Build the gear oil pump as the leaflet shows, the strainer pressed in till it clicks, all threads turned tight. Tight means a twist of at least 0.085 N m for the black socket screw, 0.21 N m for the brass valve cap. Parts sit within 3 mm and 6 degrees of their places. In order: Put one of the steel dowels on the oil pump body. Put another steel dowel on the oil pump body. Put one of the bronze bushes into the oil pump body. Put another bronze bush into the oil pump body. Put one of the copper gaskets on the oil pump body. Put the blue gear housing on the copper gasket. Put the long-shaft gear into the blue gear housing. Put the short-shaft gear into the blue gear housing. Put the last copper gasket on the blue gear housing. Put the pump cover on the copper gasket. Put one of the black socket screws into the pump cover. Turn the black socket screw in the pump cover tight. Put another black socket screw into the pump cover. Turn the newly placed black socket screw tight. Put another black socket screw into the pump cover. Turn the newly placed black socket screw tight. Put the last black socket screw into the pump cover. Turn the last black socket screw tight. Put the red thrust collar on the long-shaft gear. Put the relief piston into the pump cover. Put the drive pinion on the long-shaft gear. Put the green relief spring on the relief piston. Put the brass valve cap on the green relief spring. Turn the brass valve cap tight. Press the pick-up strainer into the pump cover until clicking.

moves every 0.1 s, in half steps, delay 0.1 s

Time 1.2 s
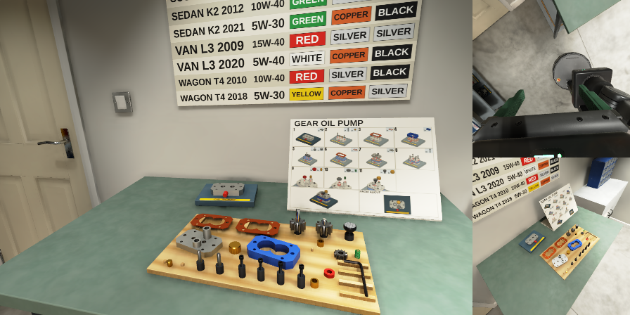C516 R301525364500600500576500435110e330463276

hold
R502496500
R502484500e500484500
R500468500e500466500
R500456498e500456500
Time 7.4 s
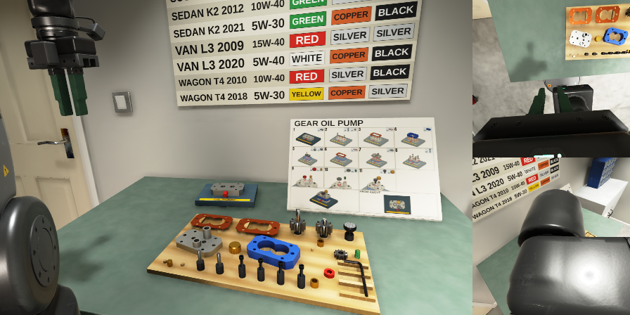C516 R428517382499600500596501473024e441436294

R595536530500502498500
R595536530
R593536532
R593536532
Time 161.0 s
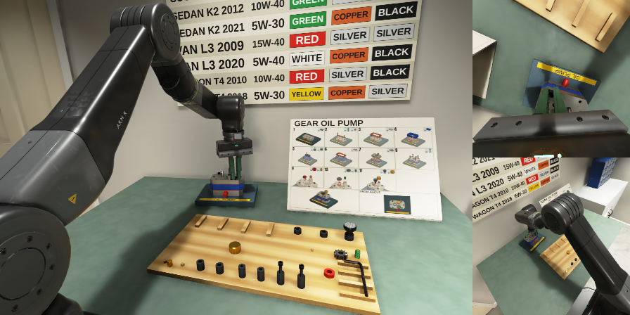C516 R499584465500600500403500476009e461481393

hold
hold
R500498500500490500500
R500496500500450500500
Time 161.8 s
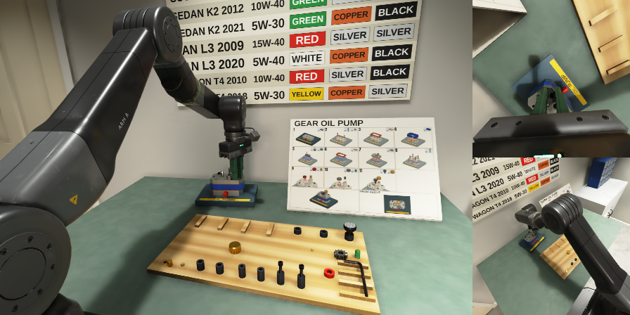C516 R500585466500600500441500419015e462483393

R502500504500380500500
R500498504500380500500
R497498506502388500500
R498498504502430500500
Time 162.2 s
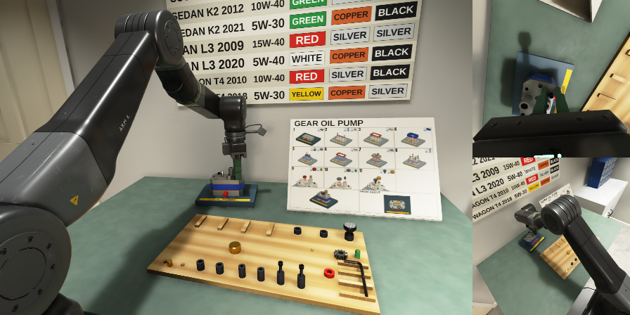C516 R500585467500600500526500403015e462484394

R498500500500476500500
hold
R500498498500500500500
hold
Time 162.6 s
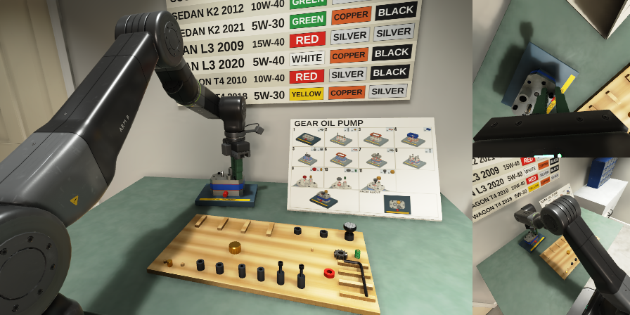C516 R500585468500600500545500411015e462484394

hold
R498498498500500500485
hold
hold
hold
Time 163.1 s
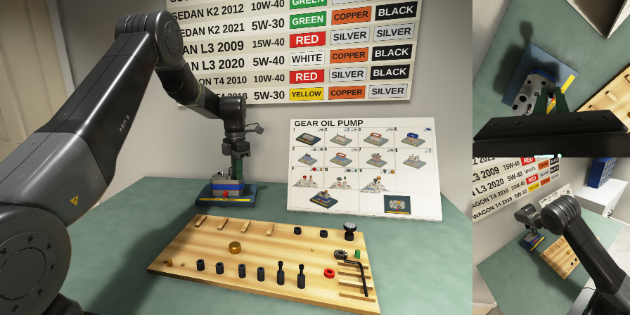C516 R500585468500600500545500411011e462484394

hold
hold
R500498496500508500500
R501498494500550500500
R501498492500594500500
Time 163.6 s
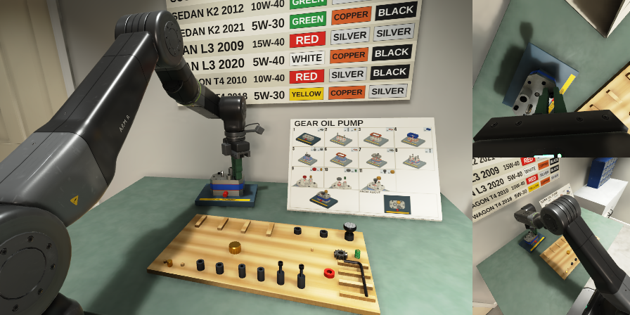C516 R500585468500600500539500408009e462484394

R499498490500616500500
R499498490500620500500
R497498492500620500500
R497498492500620500500
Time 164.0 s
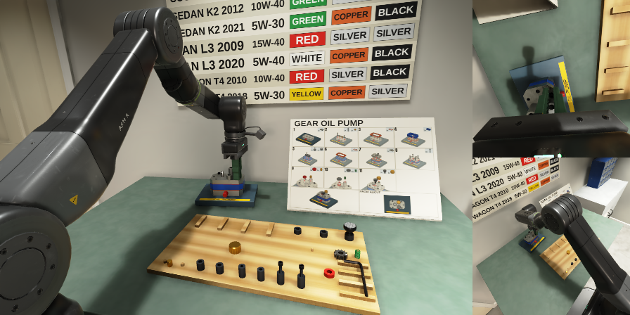C516 R500585466500600500456500410009e462483393

R495498493500618500500
R494498495500610500500
R496498498500570500500
R500498498500526500500
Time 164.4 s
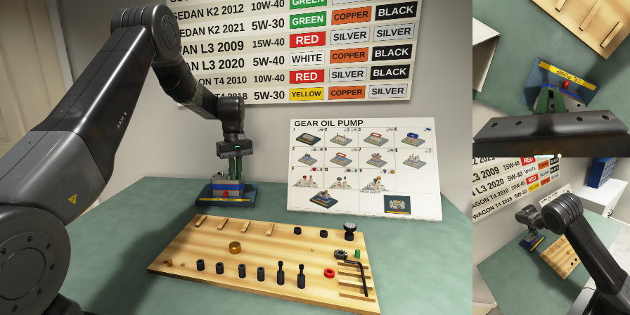C516 R499585465500600500404500471009e461482393

hold
hold
R500498500500500500510
R500498500500500500506
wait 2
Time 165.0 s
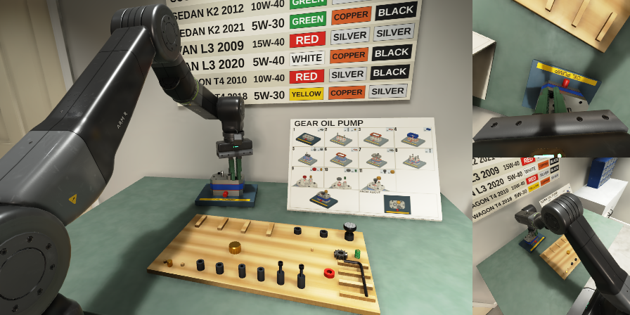C516 R499585465500600500403500476009e461482393

hold
R500500498
R500500498500490500500
R502498498500450500500
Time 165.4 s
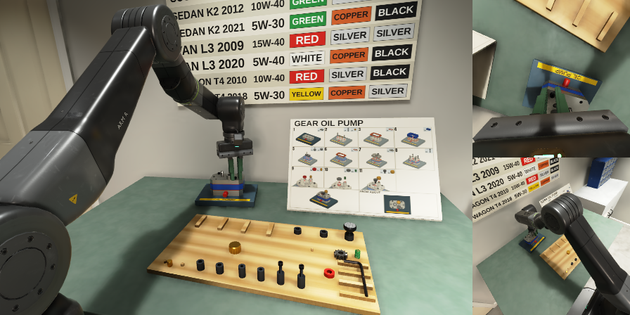C516 R499585466500600500403500475015e461482393

R504498500500406500500
R504498502500384500500
R504498504500380500500
R504498504500380500500
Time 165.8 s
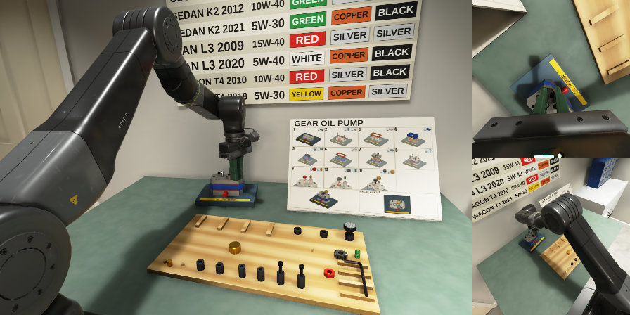C516 R500585466500600500441500419015e461483393

R502498504500380500500
R500498504500380500500
R498498504500388500500
R498498502500430500500
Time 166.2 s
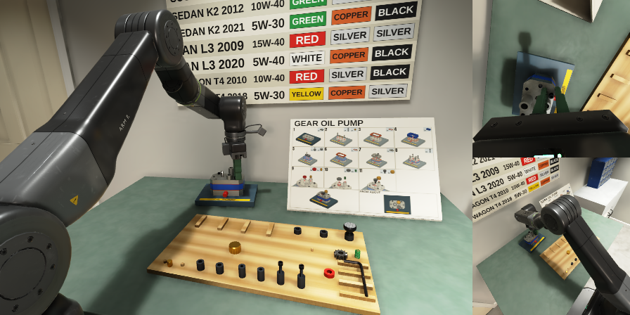C516 R500585467500600500526500403015e462484394

hold
hold
hold
R498498500500500500485
hold
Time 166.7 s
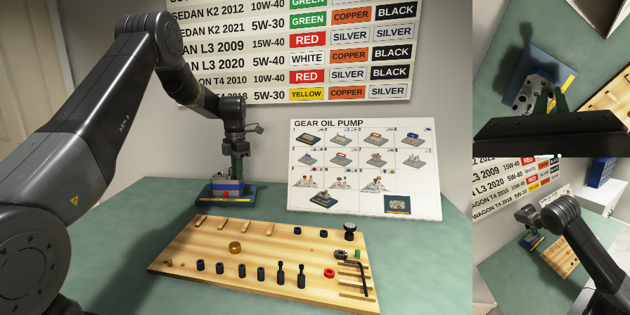C516 R500585468500600500545500411015e462484394

hold
hold
hold
hold
R500498496500526500500
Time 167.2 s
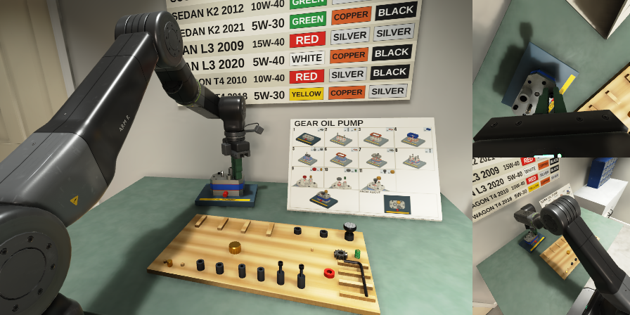C516 R500585468500600500545500411009e461484395

R501498492500574500500
R501498490500608500500
R499498490500618500500
R497498492500620500500
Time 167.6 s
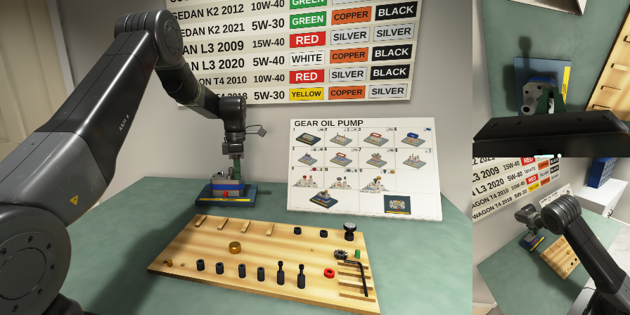C516 R500585467500600500488500401009e462484394

R497498492500620500500
R495498493500620500500
R494498495500620500500
R494498495500592500500
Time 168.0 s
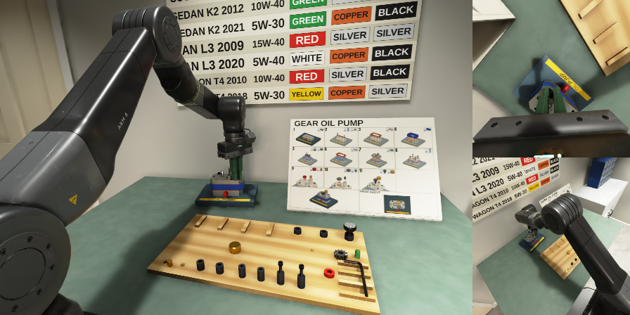C516 R499585466500600500415500447009e461482393

R498498498500544500500
R500498498500512500500
hold
hold
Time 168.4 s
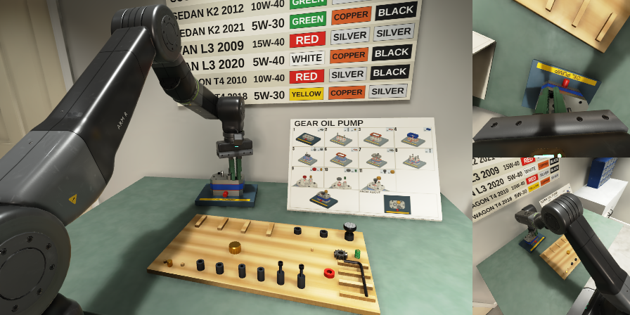C516 R499585465500600500403500476009e461482393

R500498500500500498510
R500498500500500498506
hold
R502498498502498500500
hold
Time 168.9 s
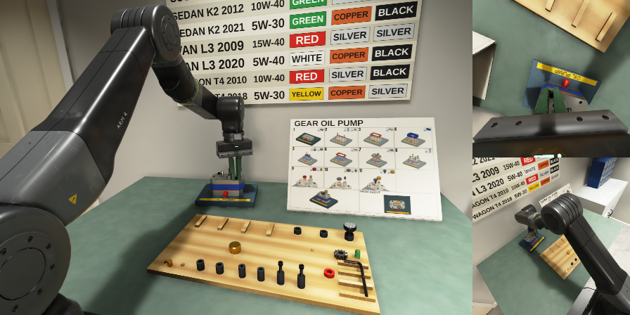C516 R499585465500600500403500476014e461482393

hold
R498498500500474500500
R502498502500426500500
R504500502500392500500
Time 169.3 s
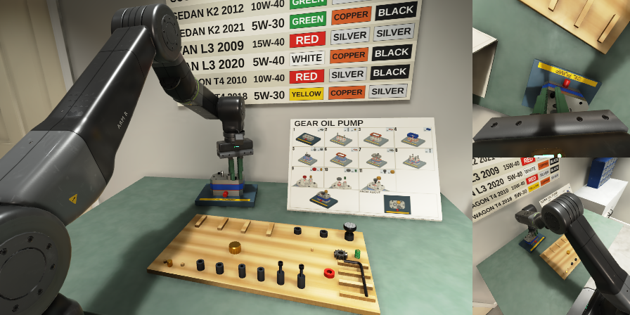C516 R499585465500600500405500469015e461482393

R506500503500382500500
R504498502500380500500
R502498504500380500500
R499498506500380500500
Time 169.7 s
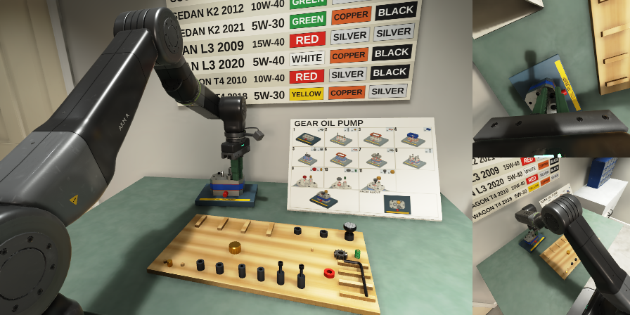C516 R500585466500600500460500408015e462483394

R497498506500380500500
R498498504500406500500
R498498500500454500500
hold
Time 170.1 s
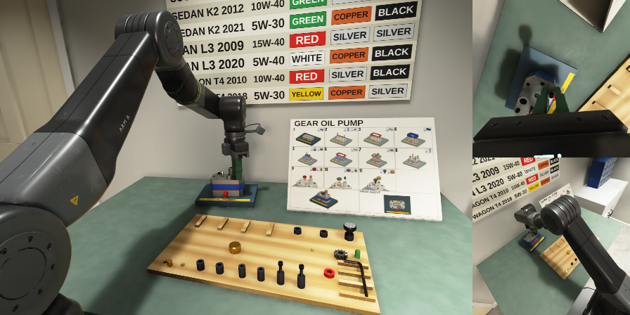C516 R500585468500600500541500409015e462484394

hold
hold
R500498498502500500486
hold
hold
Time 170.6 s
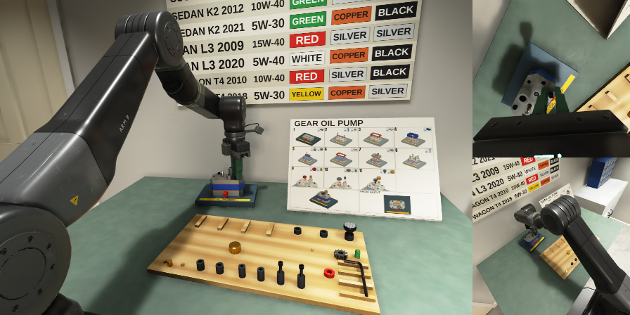C516 R500585468500600500545500411015e462484394

hold
hold
hold
R500498496498528500500
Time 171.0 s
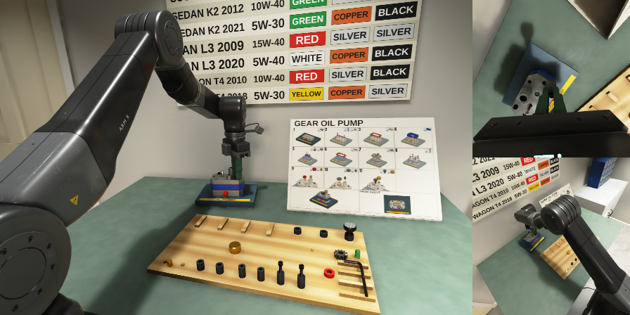C516 R500585468500600501545501411008e462484394

R501498492498576500500
R501498490500608500500
R499498490500618500500
R497498490498618500500
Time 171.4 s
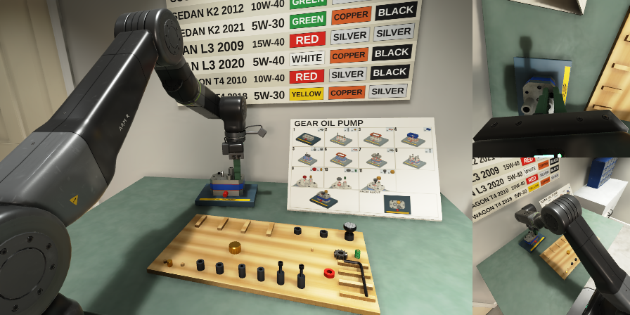C516 R500585467500600501488501401008e462483394

R497498492500618500500
R495498493500620500500
R494498495500620500500
R494498495500594500500
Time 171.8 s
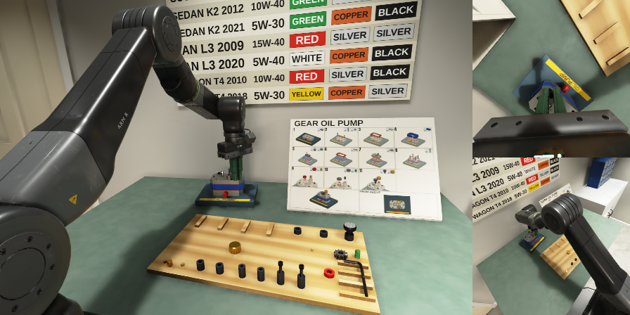C516 R499585466500600500415500447008e461482393

R498498498500546500500
hold
hold
R500498498500500500510
R500498498500500500506
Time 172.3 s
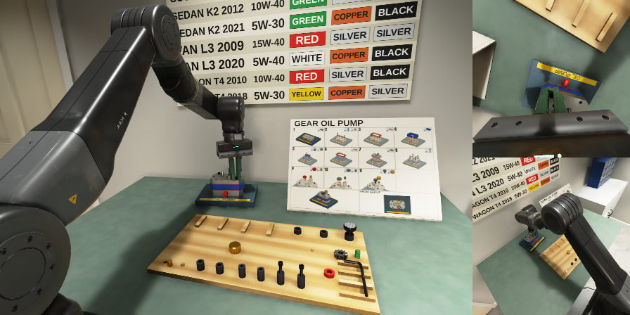C516 R499585465500600500403500476008e461482393

hold
hold
R500498500500490500500
R502498500500450500500
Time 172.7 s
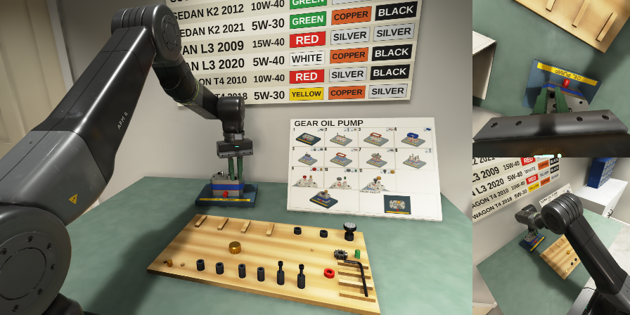C516 R499585465500600500403500475014e461482393

R504500500500406500500
R504500502500384500500
R504498504502380500500
R504498504502380500500
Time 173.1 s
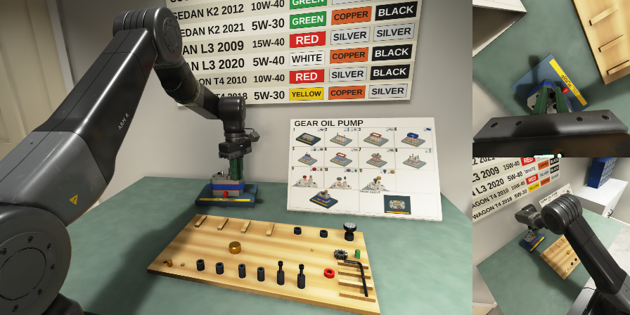C516 R500585466500600500441500419014e461483393

R502498504500380500500
R500498504500380500500
R498498504500390500500
R498498502500430500500
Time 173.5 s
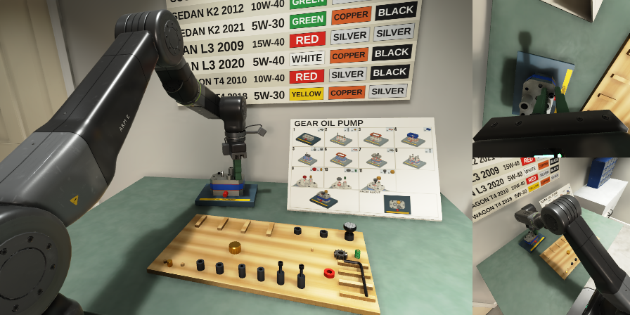C516 R500585468500600500526500403014e462484394

hold
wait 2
R498498498500500500486
hold
hold
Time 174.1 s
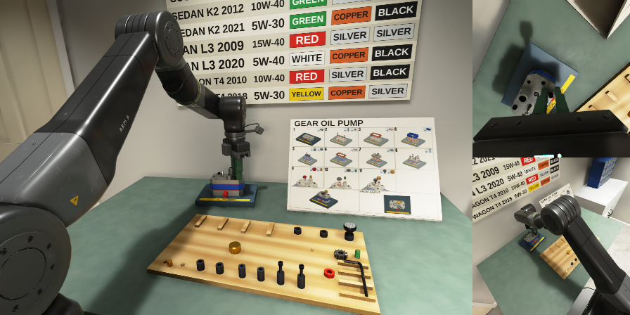C516 R500585468500600500545500411014e462484394

hold
hold
hold
R500498496500526500500
R503498492500574500500
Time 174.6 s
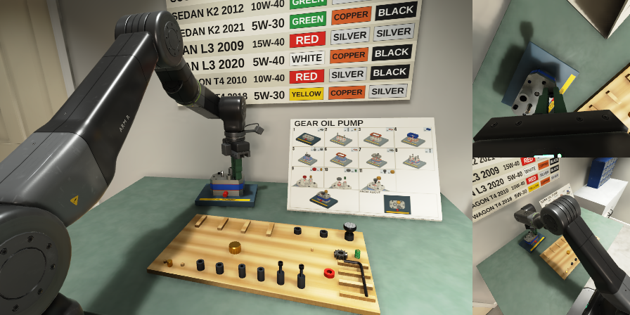C516 R500585468500600500545500411009e462484394

R501498490500608500500
R501498490500618500500
R499498490500620500500
R497498492498620500500
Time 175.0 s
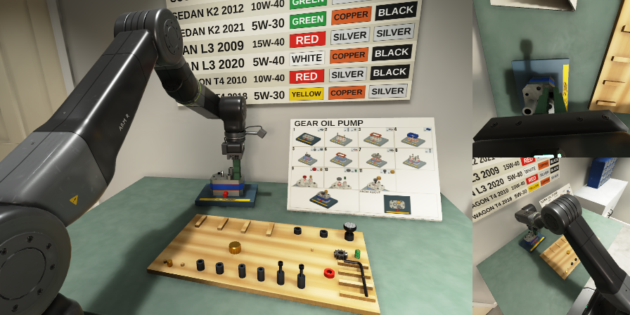C516 R500585467500600500478500403009e462483394

R497498492498620500500
R495498493500620500500
R496498496500592500500
R498498498500544500500
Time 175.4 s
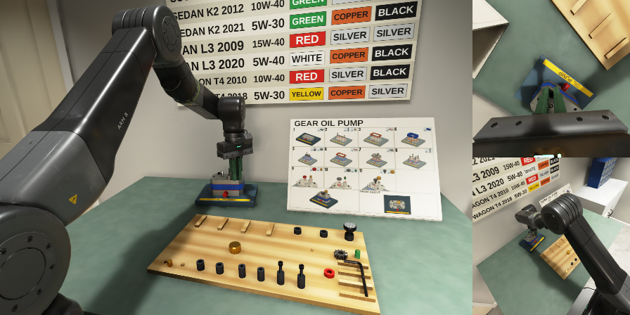C516 R499585466500600500410500457009e461482393

R500498498500512498500
hold
R500498498500500500500
R500498498500500500510
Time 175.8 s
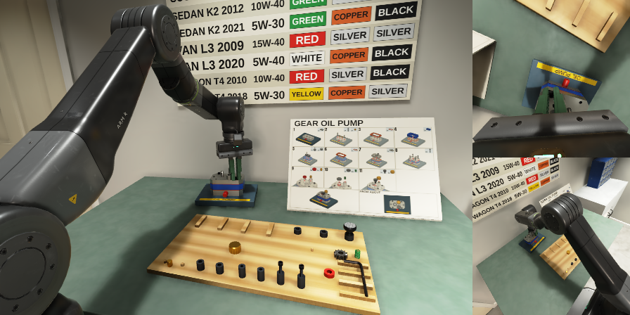C516 R499585465500600500403500476009e461482393

R502498498500500500506
hold
hold
R500498498
hold
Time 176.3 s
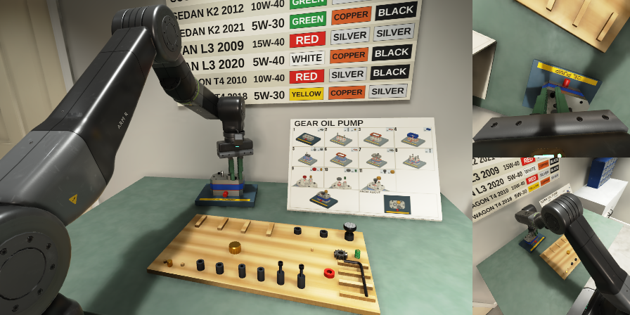C516 R499585465500600500403500476015e461482393

R500498498500472500500
R502498500500426500500
R504498502500392500500
R504498502500382500500
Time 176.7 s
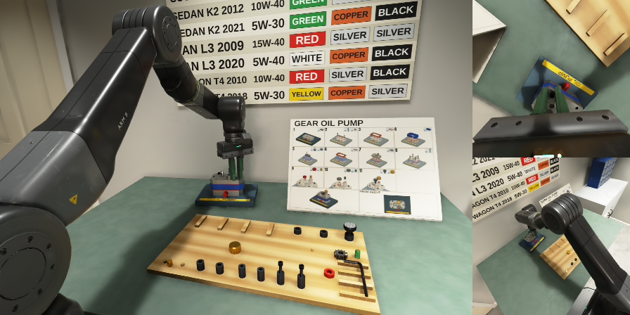C516 R499585466500600500418500443015e461482393

R504498502502380500500
R502498504502380500500
R499498506500380500500
R497498506500380500500
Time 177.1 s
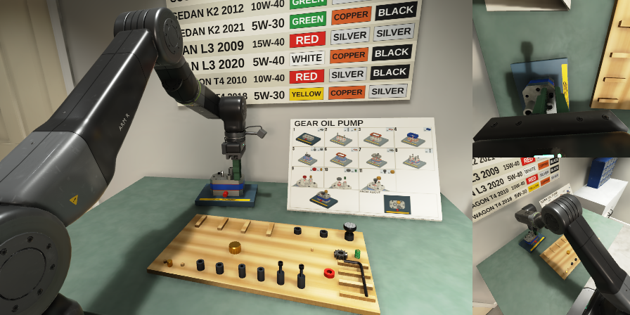C516 R500585467500600500493500400015e462483394

R498498504500408500500
R500498500500456500500
R500498498500488500500
hold
